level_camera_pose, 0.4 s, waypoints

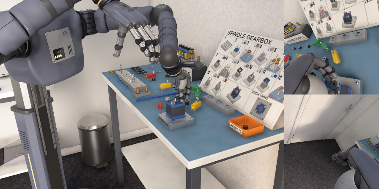R -25 192 730, 0 100 0, 87 0 -49, 96, tips 15 -12 123, 21 106 124, 4 106 125, -13 107 122, -28 104 102. L 139 467 1076, 0 100 0, -48 0 -88, 17, tips 15 -31 124, 24 -63 126, 6 -62 125, -10 -40 66, -21 -39 60. Base. Camera 575, -2 38 92, 100 5 0
R494548432500600500587500451096t500500500i500500500m500500500r500500500l500500500 L535617519500600500452500412017t500500500i500500500m500500500r500500500l500500500 B500500500

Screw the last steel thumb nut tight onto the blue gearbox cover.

L535617519500600500450500414008t500496500i500507500m500504500
